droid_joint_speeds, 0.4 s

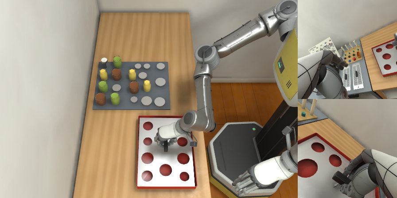R joints 68 1 -78 75 29 -86 92, 640 187 91, -1 -3 -100, 100 -4 -1, 13, tips 16 36 134, 25 65 135, 7 65 135, -11 47 60. L joints 66 131 -65 133 -91 52 -133, 384 450 362, 0 0 -100, -95 -30 0, 104, tips 9 10 133, 25 -112 135, 6 -113 135, -11 -113 131. Torso joints 791. Base. Camera 738 714 1268, -2 -55 -83, -100 4 0

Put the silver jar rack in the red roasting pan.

[0.00, 0.02, 0.01, 0.04, 0.00, -0.02, -0.02, 1.00, -0.003, 0.000, 0.000, 0.000, 0.000, 0.000, 0.000, 0.000, 0.000, 0.000, 0.000, 0.000, 0.00, 0.00, 0.00, 0.00, 0.00, 0.00, 0.00, 0.00, 0.000, 0.000, 0.000, 0.000, 0.000, 0.000, 0.000, 0.000, 0.000, 0.000, 0.000, 0.000, 0.000, 0.000, 0.000, 0.000]
